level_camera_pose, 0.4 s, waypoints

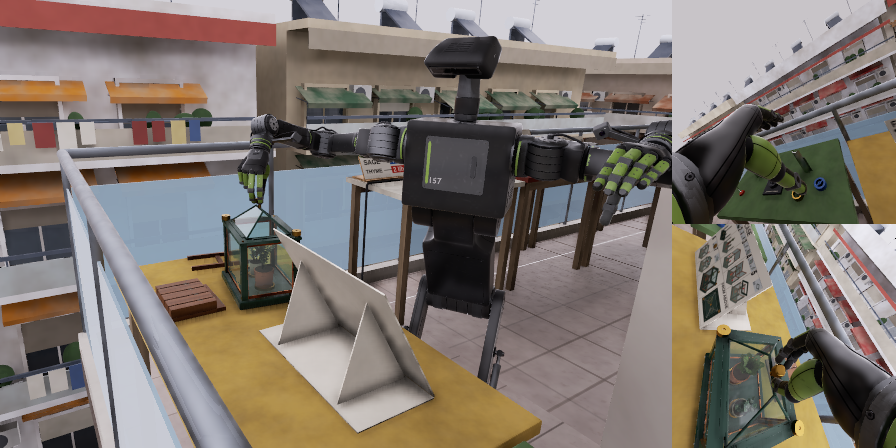R -209 328 1312, -2 100 -5, -13 -6 -99, 22, tips 15 27 124, 25 65 126, 5 62 125, -10 43 56, -22 42 51. L 419 167 706, -52 78 -34, 49 60 63, 96, tips 15 12 123, 21 -106 124, 4 -106 125, -13 -107 122, -28 -104 102. Base. Camera 609, 1 29 96, 100 -3 0
R448582578498600495487494401022t500500500i500500500m500500500r500500500l500500500 L605542427448578466549560563096t500500500i500500500m500500500r500500500l500500500 B500500500

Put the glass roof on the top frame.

R448580578498600495487494401034t500496500i499507499m501509500r500498506l501498507
